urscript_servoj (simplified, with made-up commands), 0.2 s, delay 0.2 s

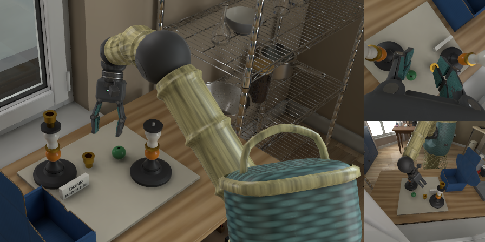R joints 129 13 -33 74 31 -82 20, 762 -539 175, -18 41 -90, 91 41 1, 59. Torso joints 506. Camera -18 499 1191, 37 -71 -60, -86 -50 7
servoj([2.2569, 0.2234, -0.5731, 1.2939, 0.5486, -1.4377, 0.3460])
rq_move(121)
set_torso([0.506])

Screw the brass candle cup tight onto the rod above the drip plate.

servoj([2.2426, 0.1656, -0.4999, 1.2866, 0.3061, -1.3094, -0.1377])
